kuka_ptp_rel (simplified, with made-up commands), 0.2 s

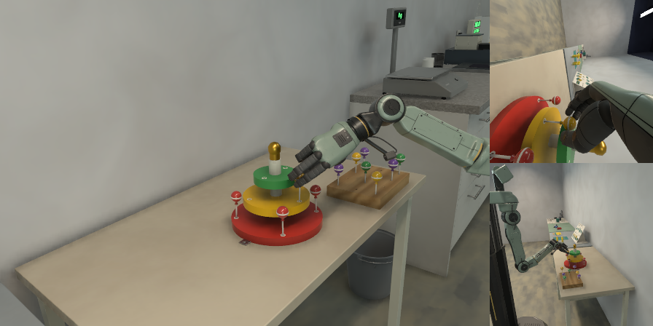R joints -39 -1 119 28 -61 -83, 456 404 153, 67 31 -67, -30 94 13, 34, tips 19 30 148, 31 82 150, 8 83 150, -13 51 69. Torso joints 673. Camera -224 1068 547, 76 -55 -35, -60 -80 -6

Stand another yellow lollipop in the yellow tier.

PTP_REL {A1 0.05, A2 -0.03, A3 0.09, A4 0.03, A5 -0.08, A6 -0.01}
GRIP(36.8)
SET_ring({ring_x 0.0, ring_y -0.9, ring_z 4.5})
